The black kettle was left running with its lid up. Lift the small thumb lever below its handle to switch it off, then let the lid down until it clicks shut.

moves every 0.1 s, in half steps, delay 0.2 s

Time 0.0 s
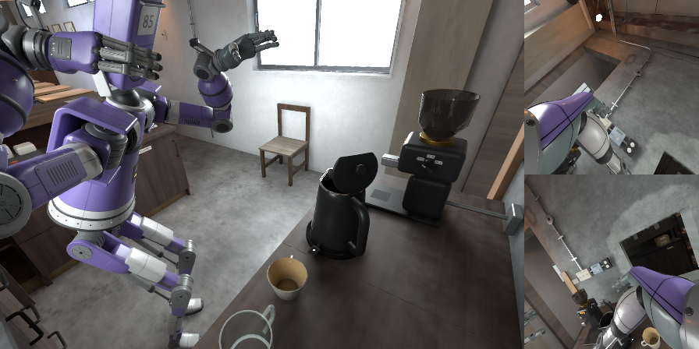C531 R443512379569542559570485430096t515488623i521606624m504606625r487607622e402546313 L496512436547502412420542458096t515512623i521394624m504394625r487393622e452585511

hold
Rm500498500
Ri498500500m500481499r500489501
Ri496500500m500456485r500458494
Ri495500500m502446462r502437467
Rm502461457r503451448
Ri498500500m502484471r502480459
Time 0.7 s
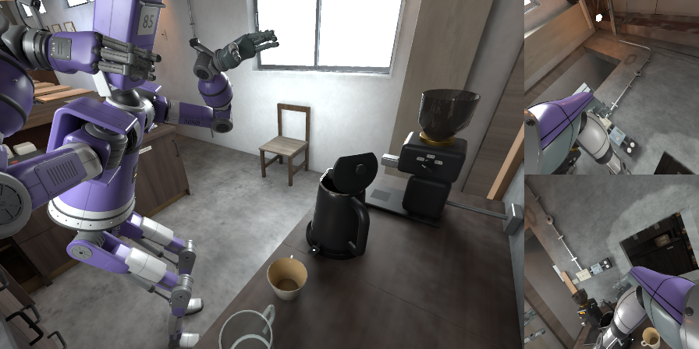C531 R443512379569542559570485430085t515488623i518605624m504570616r487575619e402546313 L496512436547502412420542458096t515512623i521394624m504394625r487393622e452585511

Rr501497481
Rm500499494r500499493
Rm500500495r500500495
R513502494499500503500
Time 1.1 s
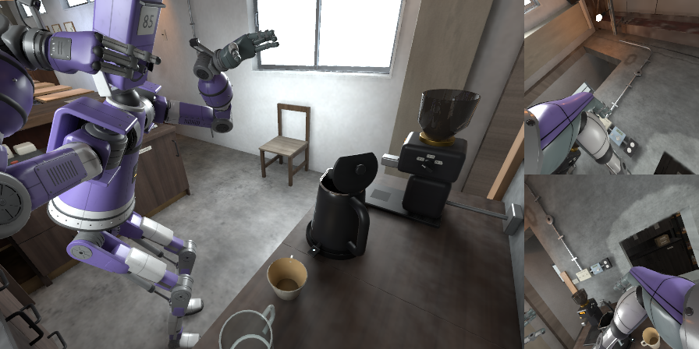C531 R443512379569542559570485430072t515488623i515605624m506543579r490539571e402546313 L496512436547502412420542458096t515512623i521394624m504394625r487393622e452585511

R534506482497502507500
R557512470494504509500
R576518465494504512500
R586524463494506512500
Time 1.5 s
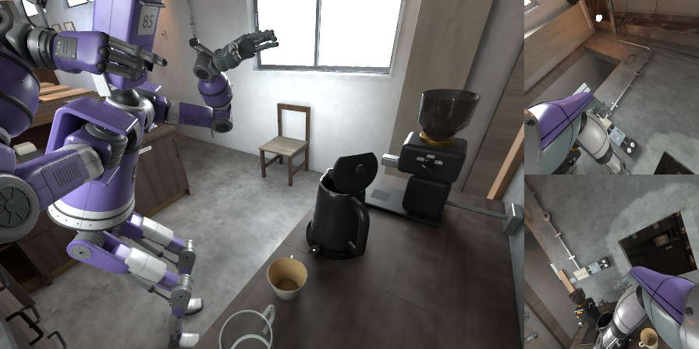C531 R448513376568546558570487429072t515488623i515606624m506544574r490540566e404547313 L495512436547502412420542458096t515512623i521394624m504394625r487393622e452585511

R590530465494506512500
R592538468494506512500
R590544472494504509500
R588550476494504509500
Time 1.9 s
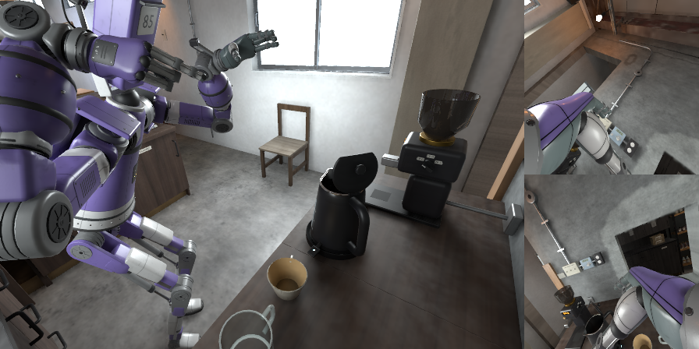C531 R467519368564555553569490428072t515488623i515606624m506544574r490540566e415554314 L496512436547502412420542458096t515512623i521394624m504394625r487393622e452585511

R584556481494506509500
R582562485496506508500
R580566489496504508500
R576572494495504506500
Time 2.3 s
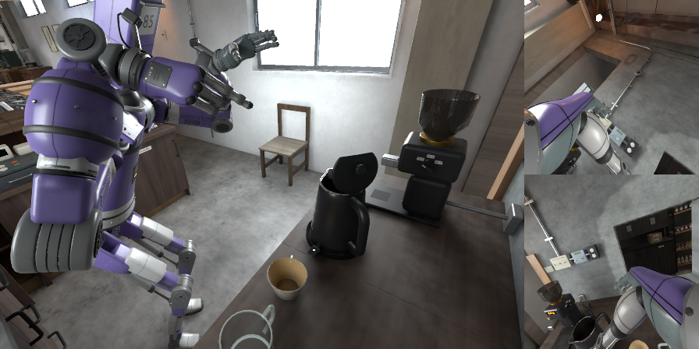C531 R485531363561562549567492426072t515488623i515606624m506544574r490540566e423563316 L496512436547502412420542458096t515512623i521394624m504394625r487393622e452585511

R570576496495504506500
R565578499496504508500
R562582501496504508500
R556586503496504508500
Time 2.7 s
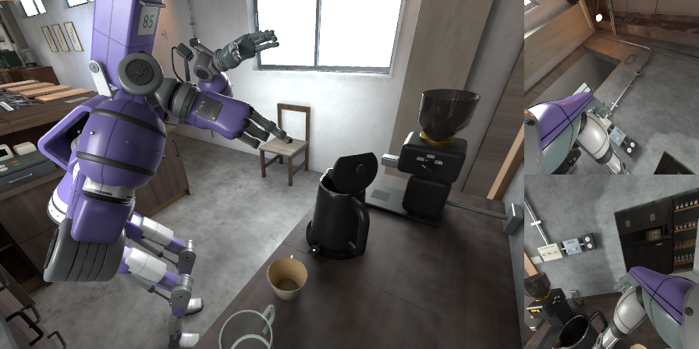C531 R501547361558567545566493425072t515488623i515606624m506544574r490540566e426573319 L496512436547502412420542458096t515512623i521394624m504394625r487393622e452585511

R552590505496504508500
R546590507494504509500
R541594511494504509500
R534592511494504509500
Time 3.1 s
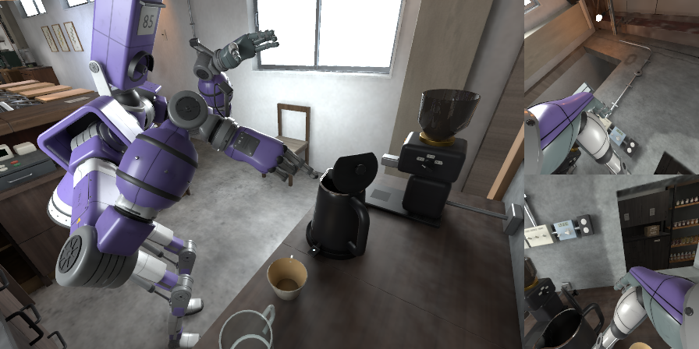C531 R513567362555573541564495424072t515488623i515606624m506544574r490540566e427580321 L496512436547502412420542458096t515512623i521394624m504394625r487393622e452585511

R530596511495504511500
R525600512494504512500
R518598512494504512500e505530518
R513600513492506513500e505530518
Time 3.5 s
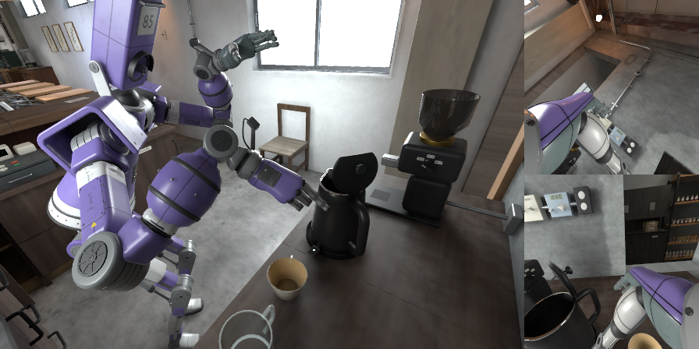C531 R521588364550579537563497422072t515488623i515606624m506544574r490540566e429587325 L496512436547502412420542458096t515512623i521394624m504394625r487393622e452585511

R508600512492506513500
R504600509491506516500
R500594507491506518500
R497582507491506516500
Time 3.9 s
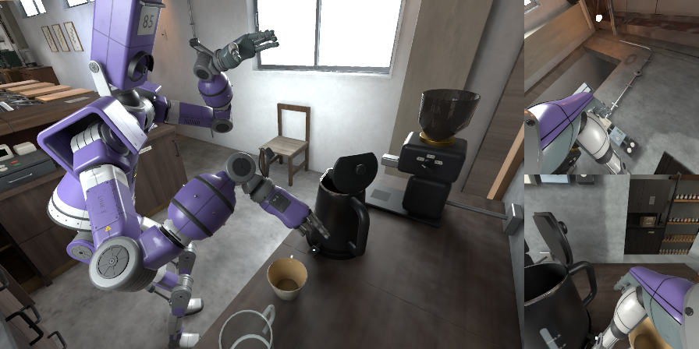C531 R523610367542585530560498420072t515488623i515606624m506544574r490540566e430595329 L496512436547502412420542458096t515512623i521394624m504394625r487393622e452585511

R496564505494504512500
R497540502496504508500
hold
R500502500
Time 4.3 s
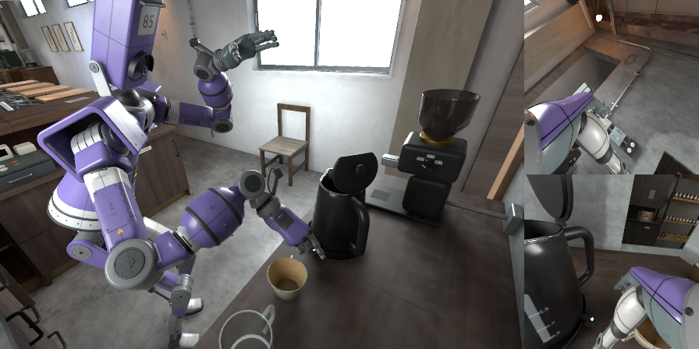C531 R522627367534591524557500418072t515488623i515606624m506544574r490540566e431601334 L496512436547502412420542458096t515512623i521394624m504394625r487393622e452585511

hold
hold
R504510502t500506502i500495502
R511524509t500511502i500489502
R515534514t500511501i500489501e510510515
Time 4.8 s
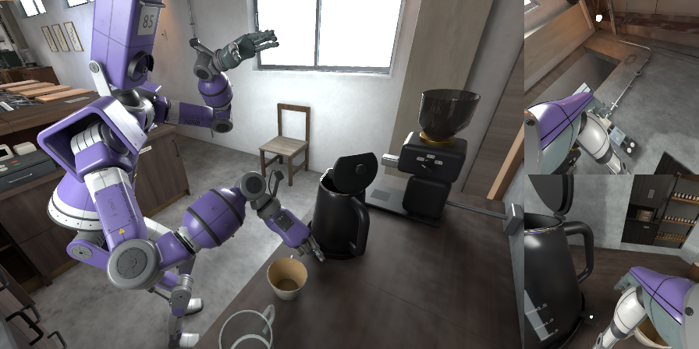C531 R522628367534591523556500417072t515488623i515605624m506544574r490540566e431602335 L496512436547502412420542458096t515512623i521394624m504394625r487393622e452585511

R517536515t500511500i500488500
R516534513t500509499i500490499
R512530511t500510500i500489500
R510526508t500511500i500488500
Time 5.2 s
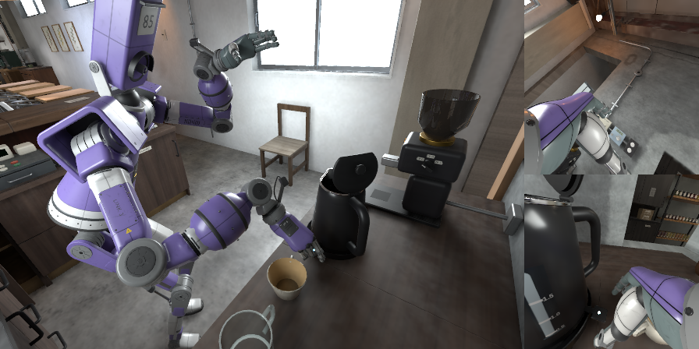C531 R525635370533591523556500417049t515503625i515590625m506544574r490540566e433604338 L496512436547502412420542458096t515512623i521394624m504394625r487393622e452585511

R509522506t500511500i500488500
R505514504t500510500i500488500
Rt500509500i500488500
Rt500509500i500488500
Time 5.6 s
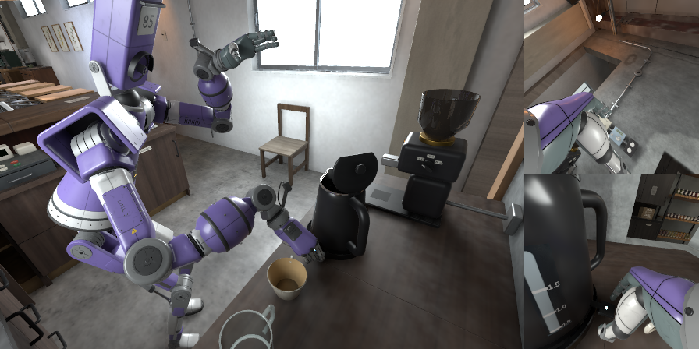C531 R528640372534591523556500417028t515516625i515575625m506544574r490540566e434607341 L496512436547502412420542458096t515512623i521394624m504394625r487393622e452585511

Rt500510500i500495500
Rt500502500
Rt500501499i500495498m500500499r500501499
R500498500t500505498i501490497m500500497r500500497
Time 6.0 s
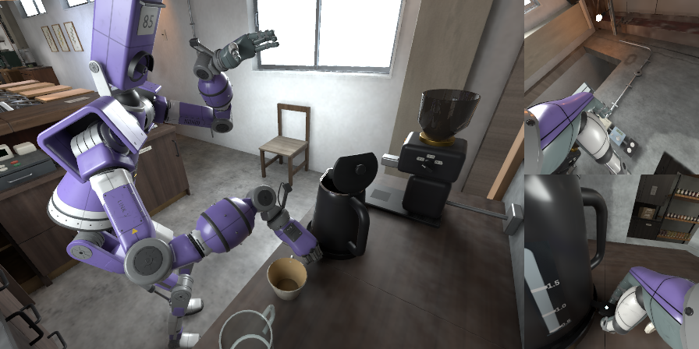C531 R528641372534591523556500417013t515526625i515565626m506543574r490540566e434607341 L496512436547502412420542458096t515512623i521394624m504394625r487393622e452585511

R500494500t501508498i502489497r500500497
R500490500m500500497r500500497
R498488501t501510498i501488497m500500497r500500497
R498488501m500500497r500500497
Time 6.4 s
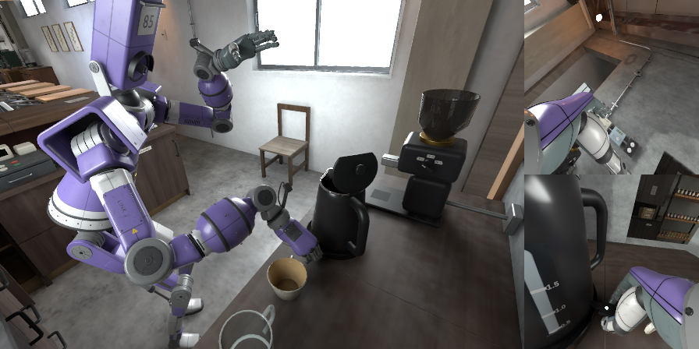C531 R528640372534591523556500417012t515526624i516563625m506544571r490540563e434607341 L496512436547502412420542458096t515512623i521394624m504394625r487393622e452585511

R500490500m500500497r500500497
Ri502489497m500500497r500501497
hold
Rt502510497m500500497r500501498
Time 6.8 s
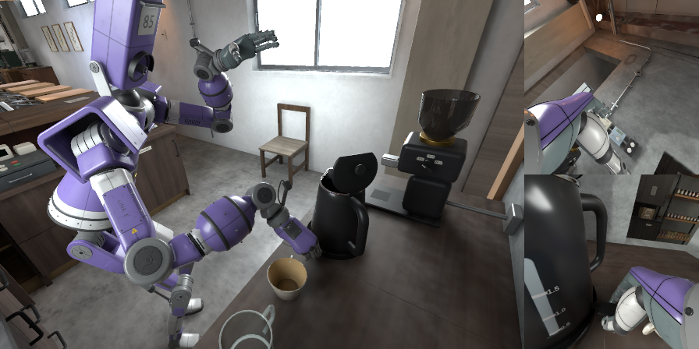C531 R527639372533591523556500417011t514527624i515562625m506544568r490540560e434607341 L496512436547502412420542458096t515512623i521394624m504394625r487393622e452585511

hold
Ri501490497m500500498r500501498
R498494501t501505499i501495499m500501500r500501500
R498492501t500500501i501500500m500500501r500500501
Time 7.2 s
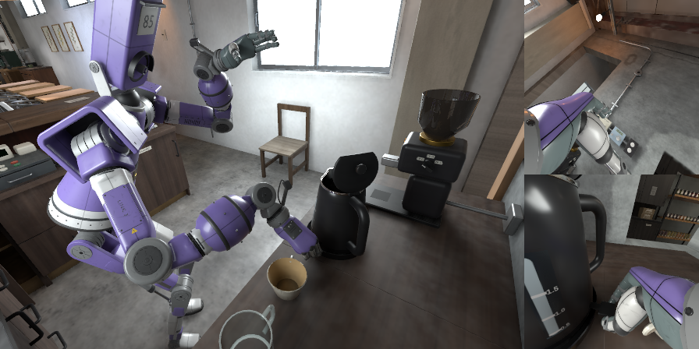C531 R528638372534591523556500417011t515527624i516561625m506544564r490541557e434607341 L496512436547502412420542458096t515512623i521394624m504394625r487393622e452585511

R492480496t500499500i500501500
R485464489498498501500t500499500r500499501
R485450481494492499500t500499499i499501499
R497436478491484494500t501494500i500509500m500499503r500499503
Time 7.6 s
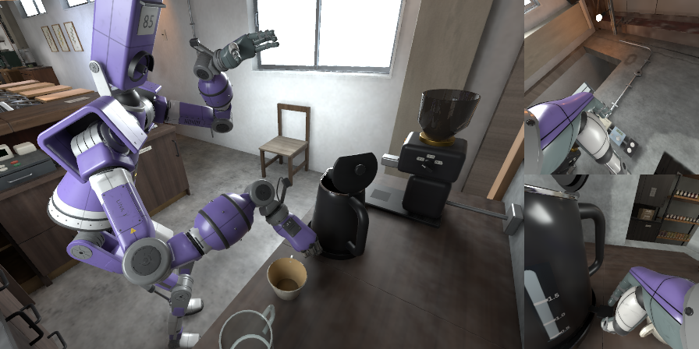C531 R527635371534591523556500417013t514525624i516563626m506544565r490542558e434606340 L496512436547502412420542458096t515512623i521394624m504394625r487393622e452585511

R511434478489476491500t501489500i500514500m500500505r500499505e497456463
R522438480486472490500t501485500i500517500m500500504r500499506
R526444482485470489500t500483500i500517500m500500505
R529442482485470489500t500484500i500516500m500500504r500500503
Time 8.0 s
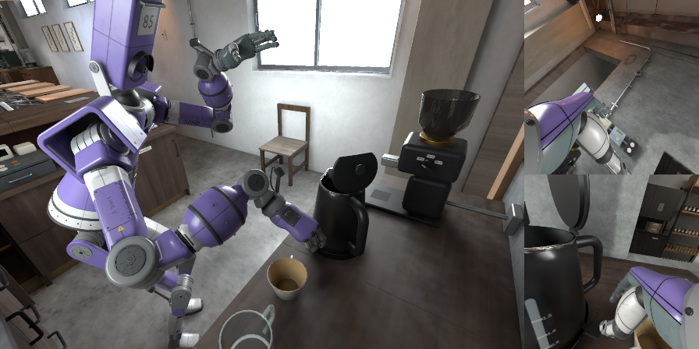C531 R527621366536591521567490426027t515517624i515574625m506543569r490540562e433599333 L496512436547502412420542458096t515512623i521394624m504394625r487393622e452585511

R528442484485472489500t500491500m500500503
R528442484485470489500m500500502
R525446487485470489500
R526442489485470486500
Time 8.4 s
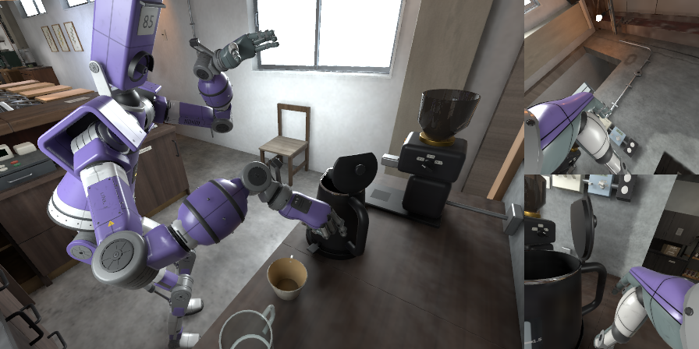C531 R533609363539590518580477445053t515500624i515592625m506543573r490540566e433591329 L496512436547502412420542458096t515512623i521394624m504394625r487393622e452585511

R526442492487470487500
R525440495485470489500
R525444497485472489500
R524444500485470489500
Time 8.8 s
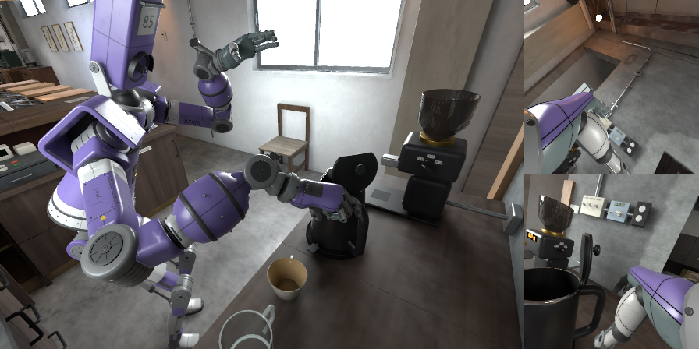C531 R539596361543589517588464468053t515500624i515593625m506543574r490540566e433585326 L496512436547502412420542458096t515512623i521394624m504394625r487393622e452585511

R523444501485470489500
R524442503484470487500
R523444506484470487500
R523444509487470487500
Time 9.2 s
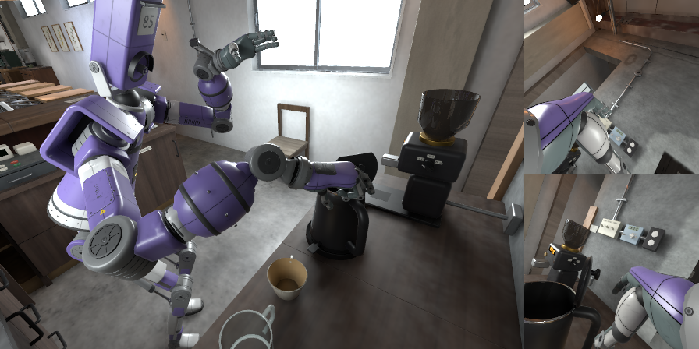C531 R545584361546587517589454493053t515500624i515593625m506543574r490540566e436580325 L496512436547502412420542458096t515512623i521394624m504394625r487393622e452585511

R520448508488474489500
R517454508488476489500
R512466506490482492500
R507482503495490496500
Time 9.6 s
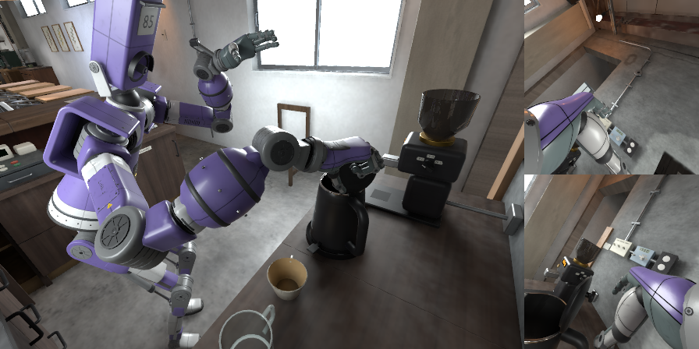C531 R550572363550585518583447517053t515500624i515593625m506543574r490540566e441576328 L496512436547502412420542458096t515512623i521394624m504394625r487393622e452585511

R503494501
hold
hold
R499502503t500502500
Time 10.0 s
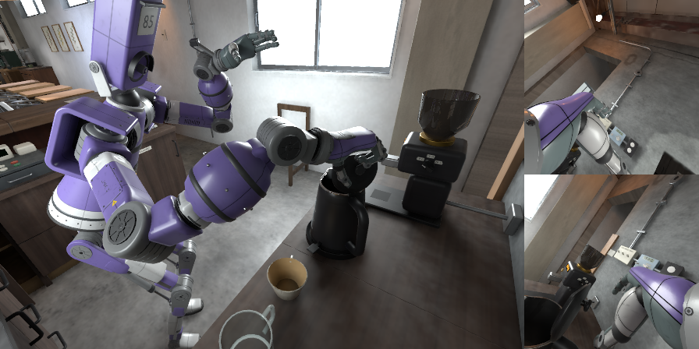C531 R551568363551584518581446524053t515500624i515593625m506543574r490540566e444575329 L496512436547502412420542458096t515512623i521394624m504394625r487393622e452585511

R501508512t500507500i500494500e499498498
R501514523t500512500i500488500
R503516529499500498500t500513500i500488500
R503518529t500512500i500488500
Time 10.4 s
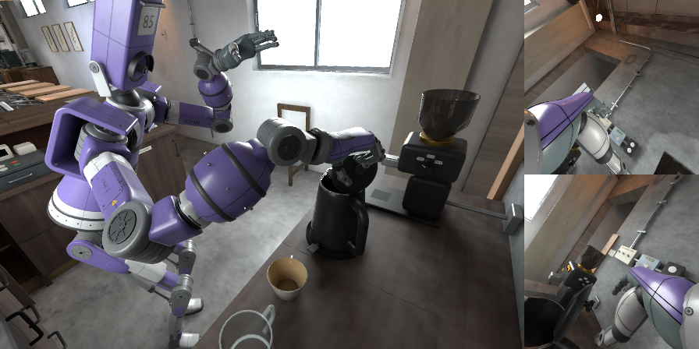C531 R551569365551584518581446524047t515504624i515589625m506543574r490540566e444575329 L496512436547502412420542458096t515512623i521394624m504394625r487393622e452585511

R502516528t500510500i500488500
R503514525t500509500i500488500
R502512520t500508500i500488500
R501510516t500509500i500494500
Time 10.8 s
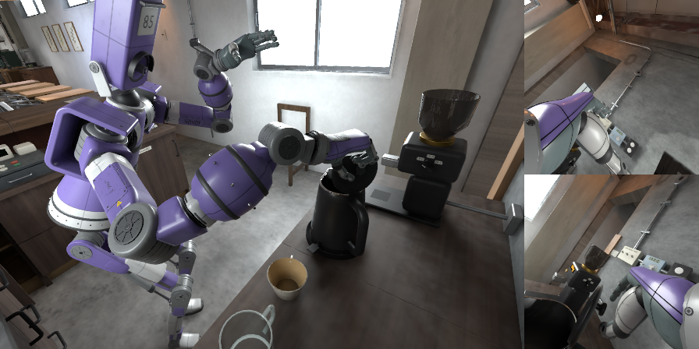C531 R552573371552584518580445524024t515519624i515572626m506543574r490540566e445577331 L496512436547502412420542458096t515512623i521394624m504394625r487393622e452585511

Rt500510500i500494500
Rt500501500i500496499
R500500500t500505498i501489497m500500497r500501498
R500500500500498500500t501507497i502488496r500500497
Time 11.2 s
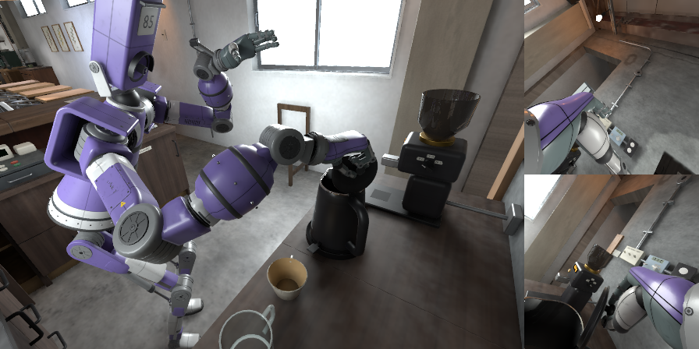C531 R552574374552584518580445524010t515529625i515564626m506543574r490540566e446578332 L496512436547502412420542458096t515512623i521394624m504394625r487393622e452585511

R498500508496494501500i502490497m500500497r500500497
R495498518488488501500t501509498i502490498m500500497r500500497
R495498528484484501500m500500497r500500497
R493502536479480505500t499503500i500496499m500500497r500500497
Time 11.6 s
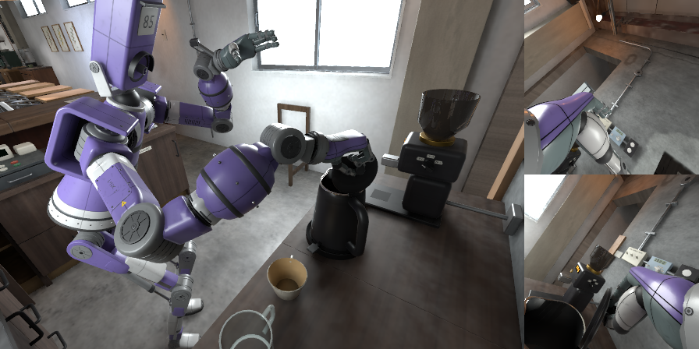C531 R552574375551584518579446528003t516532623i517557624m507543571r490540563e446578332 L496512436547502412420542458096t515512623i521394624m504394625r487393622e452585511

R493506539475480505500t499501500i500498499m500500497r500501497
R493510539473482506500i500497499m500500497
R493514536471484508500t499500500i500498500m500501498r500501499
R495518535468486507500
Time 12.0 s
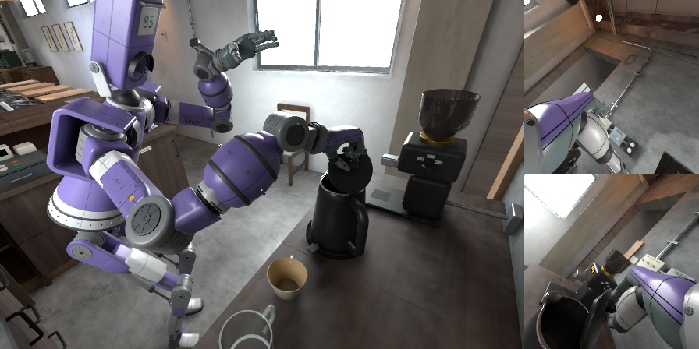C531 R550575383546588510576455548003t516532623i516558625m507543567r490541559e450576335 L496512436547502412420542458096t515512623i521394624m504394625r487393622e452585511

R497522534468490507500i500497499m500500501r500500501
R497524531468492507500t499500500
R496526527468494507500i500498499
R496524522470496506500m500500501r500500501
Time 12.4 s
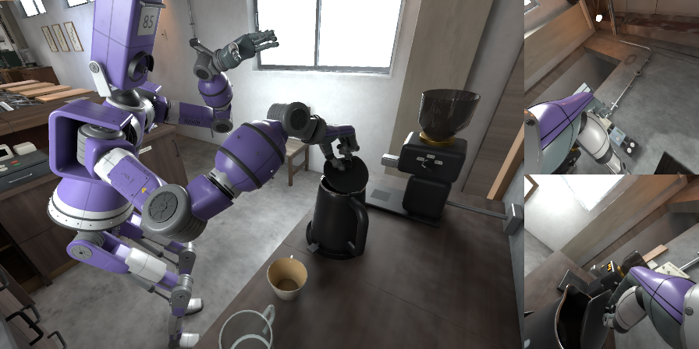C531 R549580390541591493573472563005t515531624i516559625m507544566r490542559e456574340 L496512436547502412420542458096t515512623i521394624m504394625r487393622e452585511

R498524518475496505500
R499520516479498505500t500502499i501496499
R500516510483500504500i500497499
R498514508485500503500t500504499i500496499
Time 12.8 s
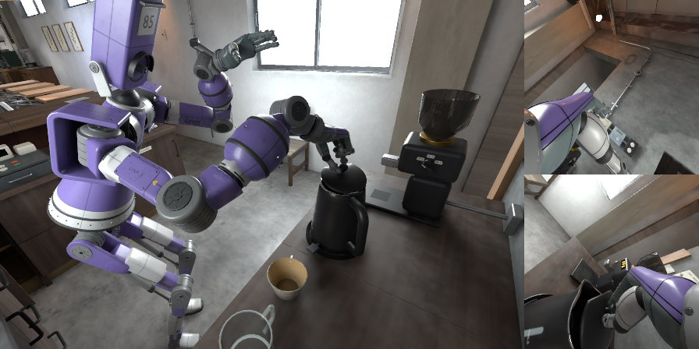C531 R548585394538589475571489570005t515531624i516559625m507544567r490542560e460573346 L496512436547502412420542458096t515512623i521394624m504394625r487393622e452585511

R499512506487498502500
R499514506488498503500
R499514506490500507500
R501512504493500507500
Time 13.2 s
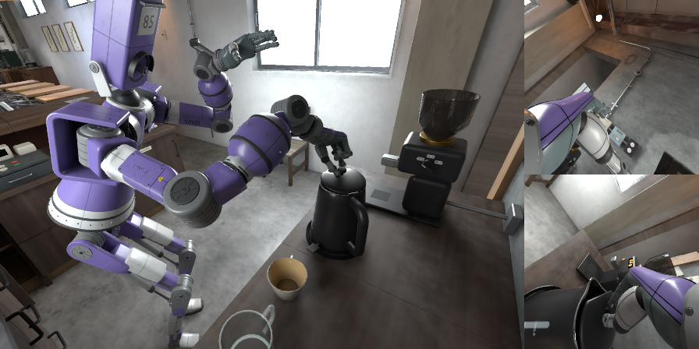C531 R548588395536586465571499571005t515531624i516559625m507544567r490542560e463573349 L496512436547502412420542458096t515512623i521394624m504394625r487393622e452585511

R501508502495500503500
hold
Rt500505499i501495499m500500499r500500499
R500506500t500506499i501494499
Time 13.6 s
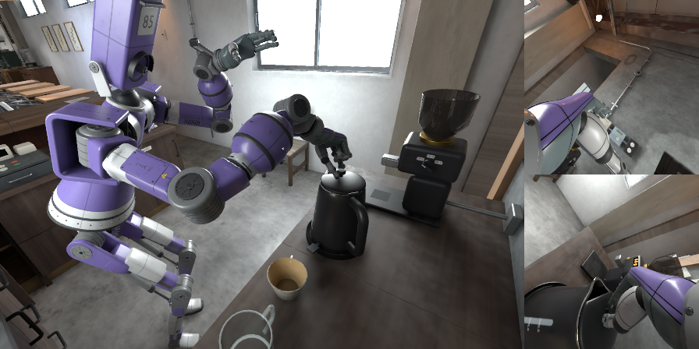C531 R548589396534586461571504570005t515531624i516558625m507544567r490542560e464572351 L495512436547502412420542458096t515512623i521394624m504394625r487393622e452585511

Rt500505499i501495499
R500510500501502504500t500502499i500499499
R500508500t500499500i500501500m500500501r500500501
R494492499501500504500t500499500i500502500
R484470499t500498500i500503500
R469448497504498499500t500497500i500502500
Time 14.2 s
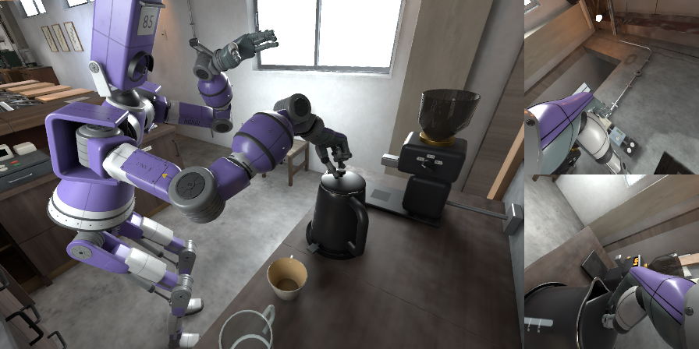C531 R548589396533586461571505570006t516530624i516558625m507544566r490542559e465572352 L495512436547502412420542458096t515512623i521394624m504394625r487393622e452585511

R452440497509496496500t500494500i499507500m500500501r500500501e482480466
R434446496513492494500t500489500i499514500m500500502r500499503e469486451
R423452494515490494500t500485500i500517500m499501503r500499504e458494442
R418456493518490495500t500483500i500518500m499501503r500499504
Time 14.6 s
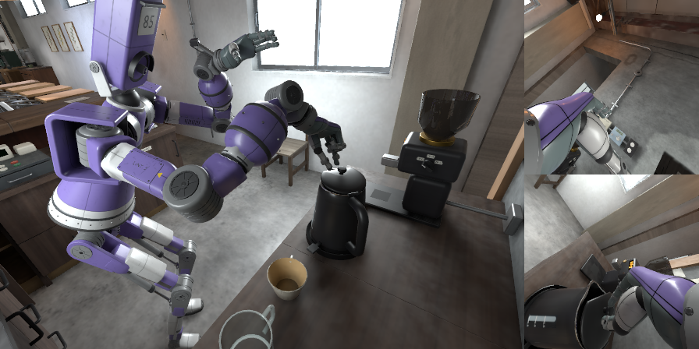C531 R542580395534587464570502571012t515526624i516563625m507544567r490542560e463569348 L496512437547502412420542458096t515512623i521394624m504394625r487393622e452585511

R418456493518490495500t500482500i500517500m500500505
R426464495514492495500t500482500i500517500m500499504r500500502
R442470496512494497500t500484500i500514500
R467484498t500487499i500514498
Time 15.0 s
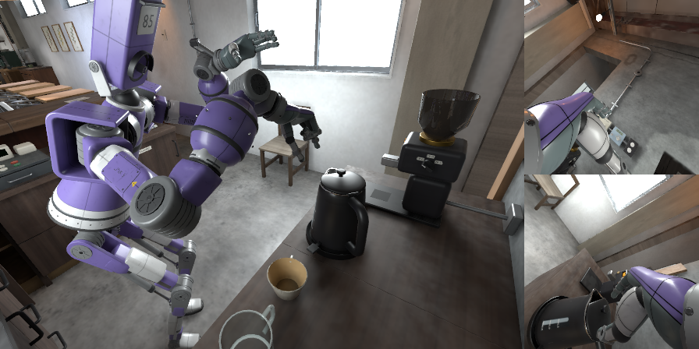C531 R525570394541589478564489576044t515506624i515586626m506544572r490540565e453568336 L496512436547502412420542458096t515512623i521394624m504394625r487393622e451585511

R488494501503498501500
hold
hold
hold
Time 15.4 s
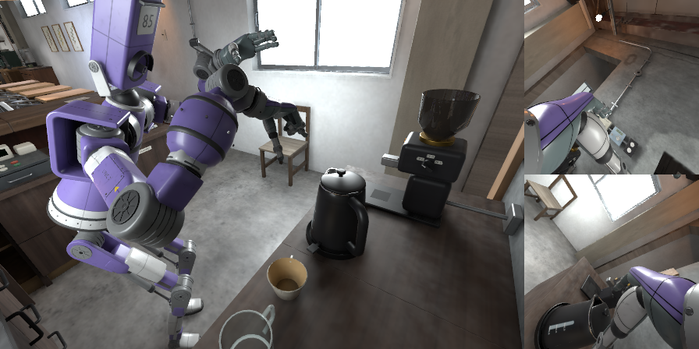C531 R517566394543589484562484577071t515488623i515604624m506543574r490540566e448567331 L496512436547502412420542458096t515512623i521394624m504394625r487393622e451585511

hold
hold
hold
hold
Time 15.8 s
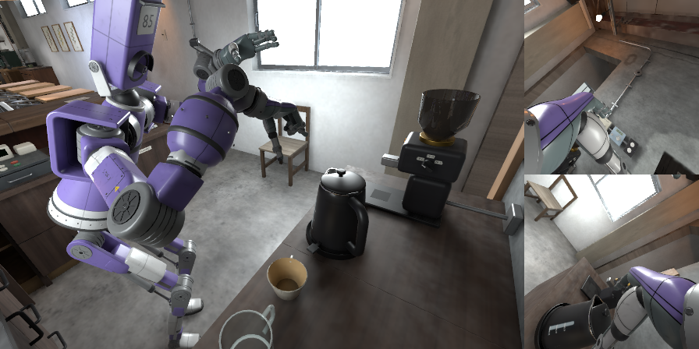C531 R517566394543589484562484577072t515488623i515605624m506543574r490540566e448567331 L496512436547502412420542458096t515512623i521394624m504394625r487393622e451585511

hold
hold
hold
hold
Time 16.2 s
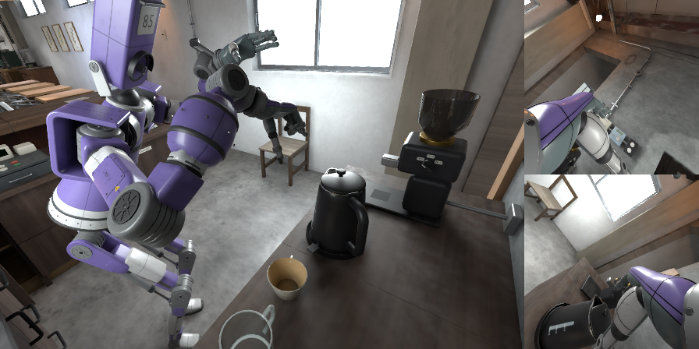C531 R517566394543589484562484577072t515488623i515605624m506543574r490540566e448567331 L496512436547502412420542458096t515512623i521394624m504394625r487393622e452585511

done
